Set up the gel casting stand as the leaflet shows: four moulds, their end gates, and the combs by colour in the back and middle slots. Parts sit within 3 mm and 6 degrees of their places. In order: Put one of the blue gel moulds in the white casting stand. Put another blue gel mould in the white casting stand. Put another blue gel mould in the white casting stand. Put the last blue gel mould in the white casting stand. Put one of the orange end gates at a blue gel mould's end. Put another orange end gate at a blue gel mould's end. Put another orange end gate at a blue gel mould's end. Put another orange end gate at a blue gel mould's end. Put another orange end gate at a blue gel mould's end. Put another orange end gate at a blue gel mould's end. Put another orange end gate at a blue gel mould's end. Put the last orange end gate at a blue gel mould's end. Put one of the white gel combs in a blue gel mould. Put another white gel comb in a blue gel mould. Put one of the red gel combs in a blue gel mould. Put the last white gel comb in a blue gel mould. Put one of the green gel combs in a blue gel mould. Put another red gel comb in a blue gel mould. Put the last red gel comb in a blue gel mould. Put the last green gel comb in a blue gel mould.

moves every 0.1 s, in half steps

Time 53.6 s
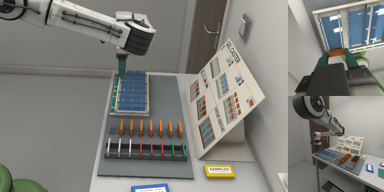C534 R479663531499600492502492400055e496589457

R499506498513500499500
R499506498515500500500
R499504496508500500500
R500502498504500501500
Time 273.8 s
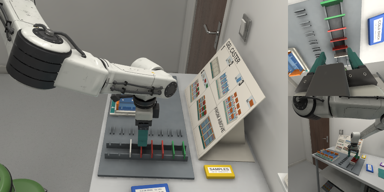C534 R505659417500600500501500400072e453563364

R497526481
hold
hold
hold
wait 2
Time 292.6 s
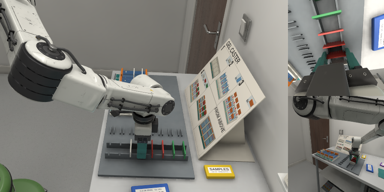C534 R505669414500600500501500400059e453569364

hold
hold
hold
hold
hold
hold
hold
hold
hold
hold
hold
hold
hold
hold
hold
hold
R500486502
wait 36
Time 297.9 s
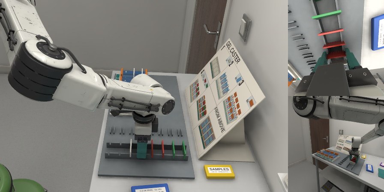C534 R505669414500600500501500400059e454569364

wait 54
R500488500
hold
hold
hold
R500488502
hold
hold
hold
hold
hold
hold
hold
hold
hold
hold
hold
hold
hold
hold
hold
hold
hold
hold
hold
hold
hold
hold
hold
hold
hold
hold
hold
hold
hold
hold
hold
hold
hold
hold
hold
hold
hold
hold
hold
hold
hold
hold
R500488500
hold
hold
hold
R500488502
hold
hold
hold
hold
hold
hold
hold
hold
hold
hold
hold
hold
hold
hold
hold
hold
hold
hold
hold
hold
hold
hold
hold
hold
R498488500
hold
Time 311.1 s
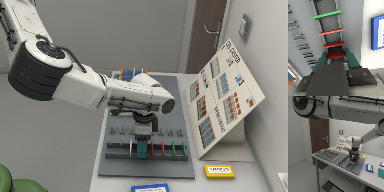C534 R505668414500600500501500400059e453568364

hold
hold
hold
hold
hold
hold
hold
hold
hold
hold
hold
hold
hold
hold
hold
hold
hold
hold
hold
hold
hold
R500488500
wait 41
R500486502
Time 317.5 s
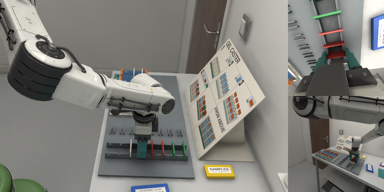C534 R505668414500600500501500400059e453568364

hold
hold
R498490500
hold
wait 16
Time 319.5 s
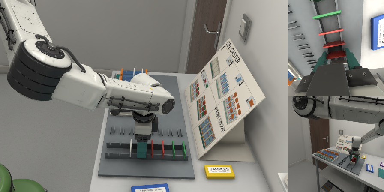C534 R505668414500600500501500400059e453568364

hold
hold
hold
hold
hold
hold
hold
hold
hold
R500488500
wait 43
R500486500
hold
hold
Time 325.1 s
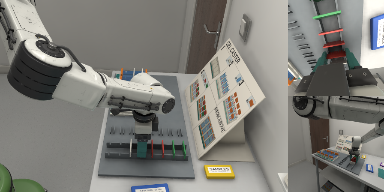C534 R505668414500600500501500400059e453568364

hold
hold
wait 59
R498488501
hold
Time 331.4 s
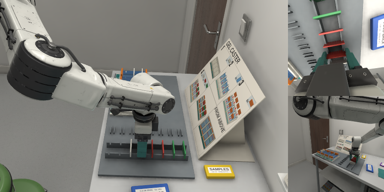C534 R505667414500600500501500400059e453568364

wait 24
R500488500
hold
hold
hold
hold
hold
hold
hold
hold
hold
hold
hold
hold
hold
hold
hold
hold
hold
hold
hold
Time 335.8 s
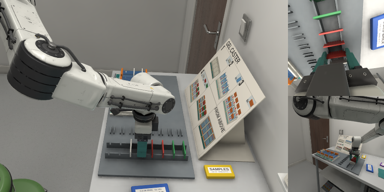C534 R505667414500600500501500400059e453568364

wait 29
R498486501
hold
hold
R498490500
hold
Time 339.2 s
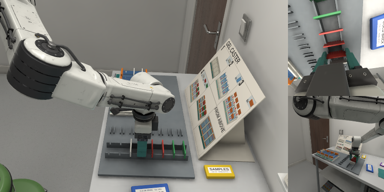C534 R505667414500600500501500400059e453568364

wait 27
R500488500
hold
hold
hold
hold
hold
hold
hold
hold
hold
hold
hold
hold
hold
hold
hold
hold
hold
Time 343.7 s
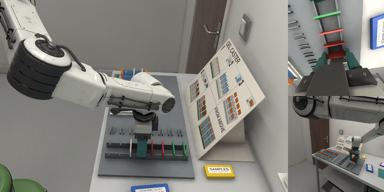C534 R505667414500600500501500400059e453568364

hold
hold
R498498501
hold
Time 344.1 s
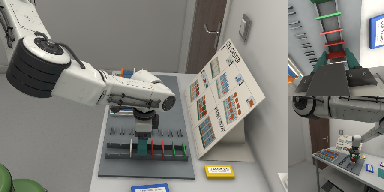C534 R505666414500600500501500400059e453567364

hold
hold
R498468500
R499440504
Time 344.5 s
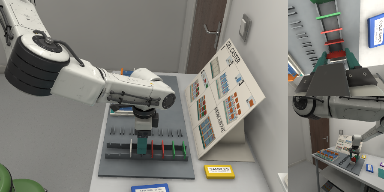C534 R505664414500600500501500400059e453565364

R502438517
R503458538
R505476567
R507486593e559510536
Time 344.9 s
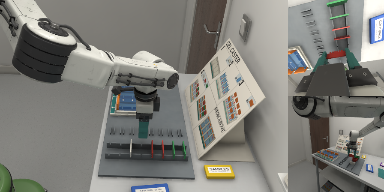C534 R505654424500600500501500400059e457560365

R508496605
R506498607
R504498606
R503498608
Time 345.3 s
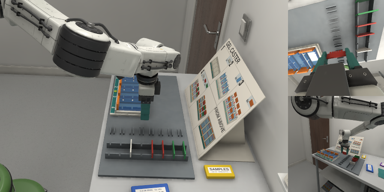C534 R506654446500600500501500400059e471563376

R504500606
R502500606
R500500605
R499498607e554522578
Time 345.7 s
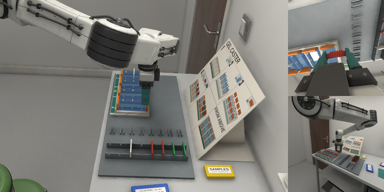C534 R506654468500600499501499400059e485566392

R497498607
R496498606
R496500606
R494500606
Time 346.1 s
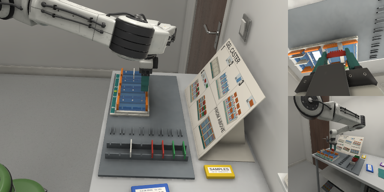C534 R505654491500600500501500400059e495570410

R492500605
R493502601
R493512583
R493518558
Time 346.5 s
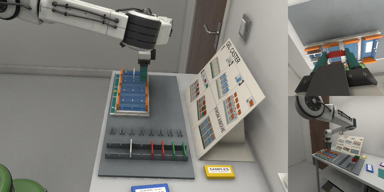C534 R503655509500600499501499400059e500572429

R496514530
hold
hold
hold
hold
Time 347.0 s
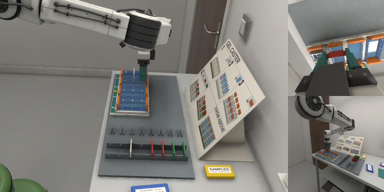C534 R503657512500600500501500400059e500574433

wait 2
R500512500
R502526500
R500534502
R498530501
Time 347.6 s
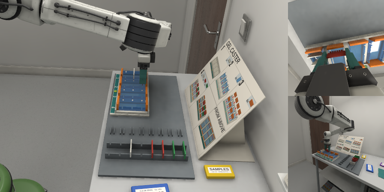C534 R503660512500600500501500400059e500576434

R498520500
R500510498
R502504499
R502504500
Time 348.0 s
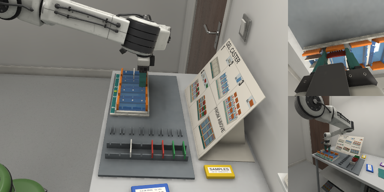C534 R503664512500600500501500400059e499578434

R502506500
R500508500500500500500
R500508500
R500508500
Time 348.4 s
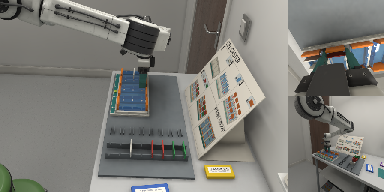C534 R503666512500600500501500400059e499579435

hold
hold
R500504500500500500510
R500504500500500500507
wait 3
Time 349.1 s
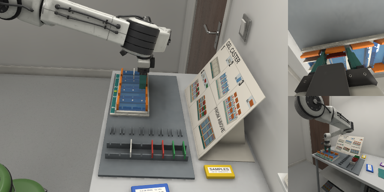C534 R503666512500600500501500400066e499579435

hold
hold
hold
R500462500e502484490
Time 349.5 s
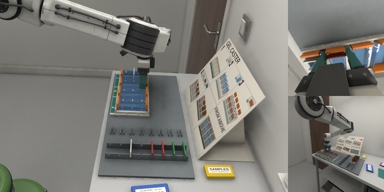C534 R503666512500600500501500400066e499579435

R499430496500500500506e504468483
R500438475
R500470452
R498490425
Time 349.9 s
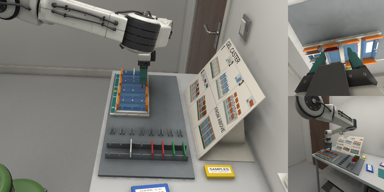C534 R503656506500600500501500400072e499574428

R498496404
R497498392
R495500391
R495500391
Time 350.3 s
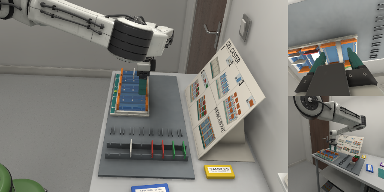C534 R503655484500600500501500400072e494570409

R494500393
R492500393e445486408
R490498392e440486412
R490498392e435482415
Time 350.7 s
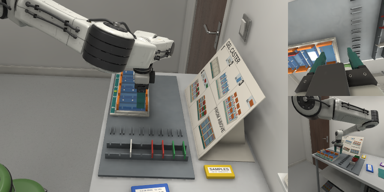C534 R502655461500600500501500400072e483567389

R488500392e432478421
R488500394e428478426
R486500393e425478431
R486498395e421480436
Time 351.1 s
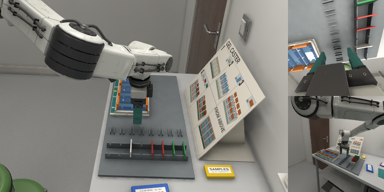C534 R500655439500600500501500400072e468563374

R484500393
R482506394
R482514400
R486528426
